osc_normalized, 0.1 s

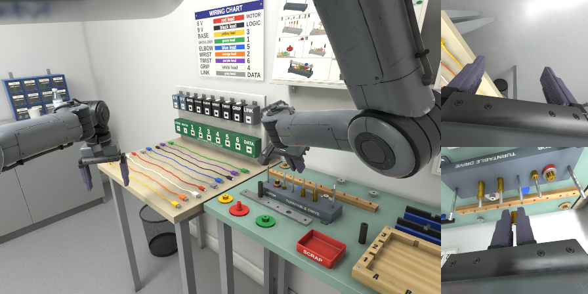R 410 -452 905, 29 -45 -84, 83 55 0, 12. L 481 108 896, 0 0 -100, 0 100 0, 94. Base. Camera -295 -109 1261, 93 -15 -35, -18 -98 -5

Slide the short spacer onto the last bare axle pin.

[0.009, 0.020, -0.014, -0.036, -0.022, 0.053, 1.00, 0.000, 0.000, 0.000, 0.000, 0.000, 0.000, -1.00, 0.000, 0.000, 0.000]
